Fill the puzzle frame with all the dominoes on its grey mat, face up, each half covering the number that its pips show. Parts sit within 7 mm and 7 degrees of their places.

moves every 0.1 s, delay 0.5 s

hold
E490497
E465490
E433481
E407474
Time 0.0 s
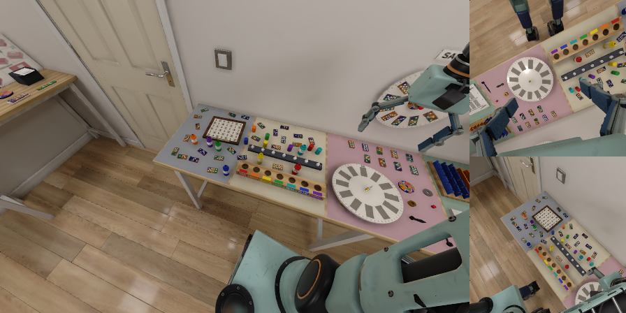C554 R609583327500600501413499550138e558500257 E530554

E397472
E406474
E434482
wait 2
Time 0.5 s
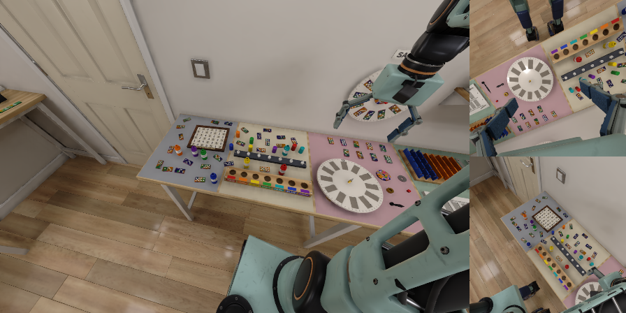C550 R585584348499600501404499529138e550501268 E517550

hold
hold
hold
hold
hold
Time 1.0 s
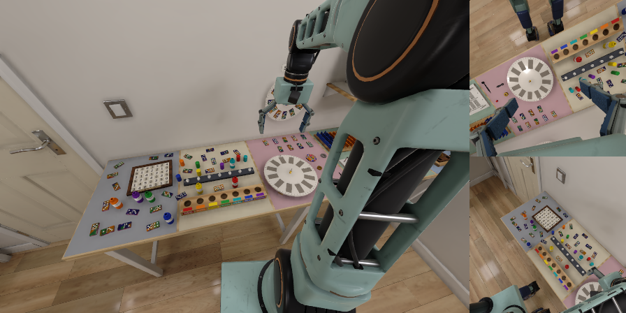C545 R540586368499600500400499495138e535503282 E497545

B500502501
B501506504
B503512507
B504518510
B505524513
B506528515
B507531517
B507533518
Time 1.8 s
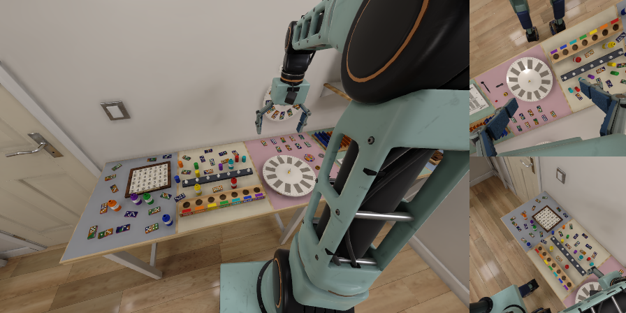C545 R539586369499600500400499494138e533503282 E497545

B507535520
B507536520
B507535519
B507533518
B507530517
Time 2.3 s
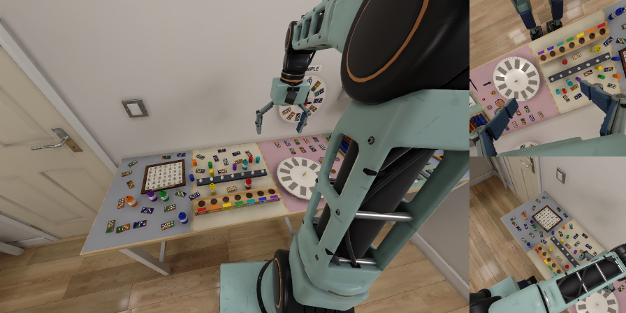C545 R539586369499600500400499494138e532503282 E497545

B506527515
B505523513
B503518510
B502512507
B501506504
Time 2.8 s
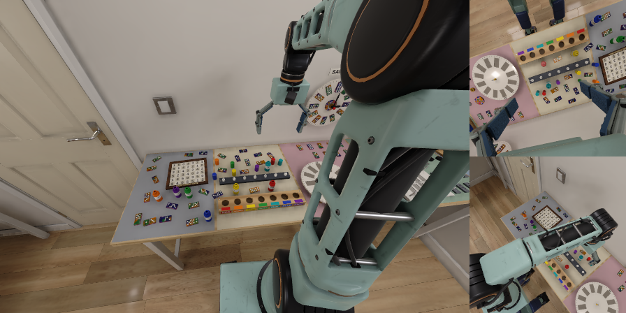C545 R539586369499600500400499494138e535503282 E497545

hold
hold
hold
hold
hold
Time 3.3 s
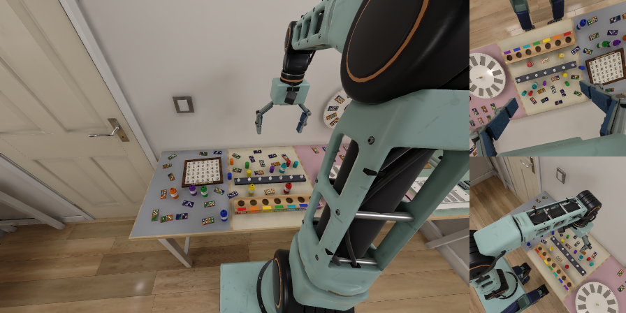C545 R539586369500600500400500494138e534503282 E497545

R497503499500499500460
R492507496500496500460
R479513491500490500460
R466518486500485500460
R453523480500479500460
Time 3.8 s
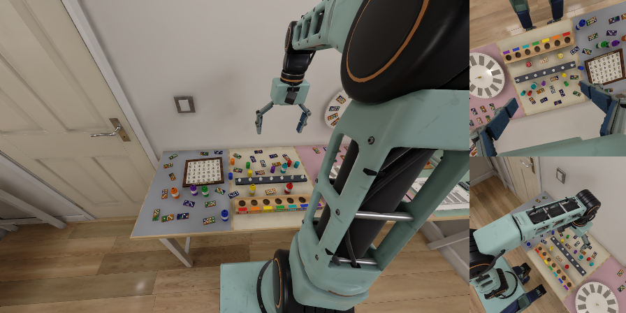C545 R539586369499600500400499494138e534503282 E497545

R445527476500475500460
R443530475500474500460
R442532475500473500462
R441533476500473501500
R440534475499473501500
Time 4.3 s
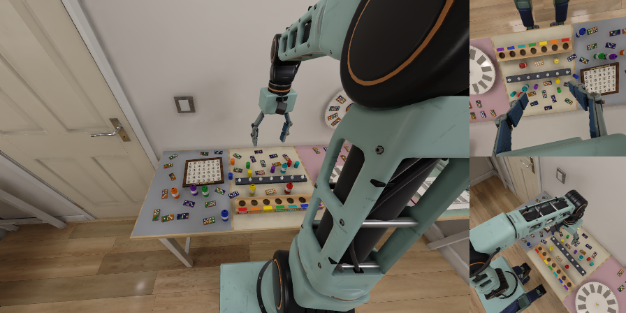C545 R525595362499600500404499472083e532502278 E497545

R440535475499473501500
R441533475500473501500
R441530474500474501500
R441527475500474501500
R441523476500473501500
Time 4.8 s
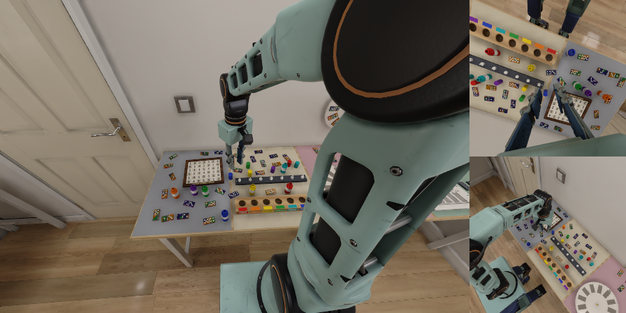C545 R496611350500600500426500432031e528502277 E497545

R442519476500474501500
R442520475500474501500
R443524476500475501500
R450527479500478501500
R460528483500482501500
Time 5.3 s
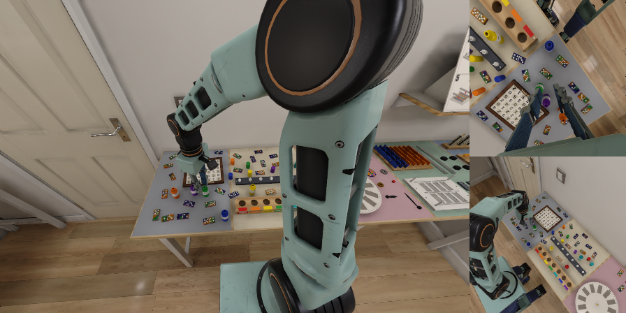C545 R461629334501600500475500403031e516507290 E497545

R476523490500489502500
R488517495500494502500
R496509499
R499505500
R501502501
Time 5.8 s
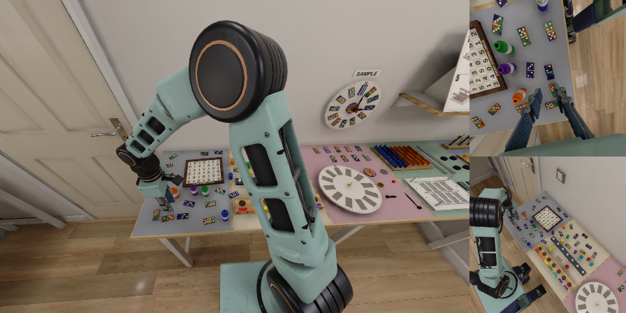C545 R433642321501600500518499402031e498518301 E497545

hold
hold
hold
hold
R501501497
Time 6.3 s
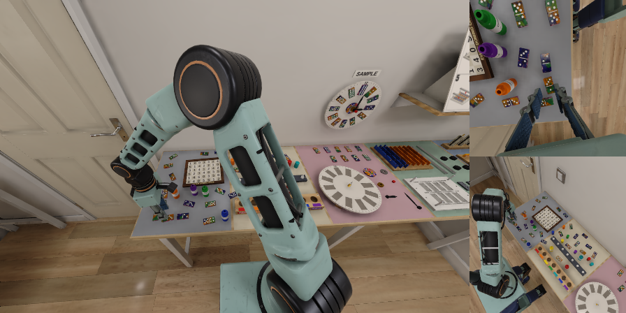C545 R430647320499600500524500403031e495521303 E497545

R501503495
R500505497
R500508499
R500512500
R500515500
R500513500
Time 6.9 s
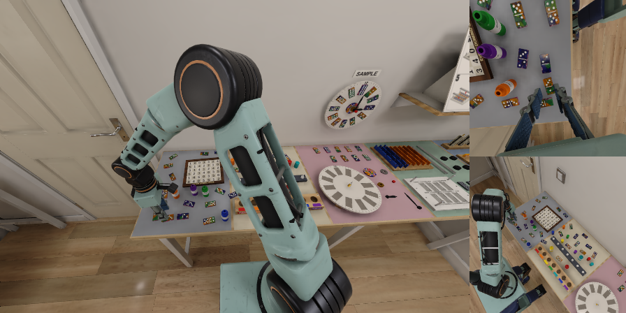C545 R430648319499600500524500403031e495521302 E497545

R500510500500499500500
R500506500
R499503500
R500501500
R500501500
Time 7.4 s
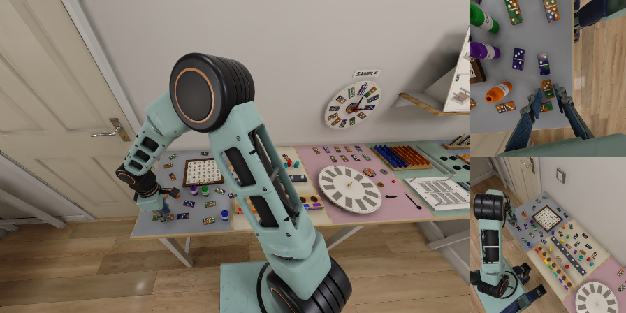C545 R430654319500600499523500403031e492524304 E497545

hold
R500500500500500500490
hold
hold
hold
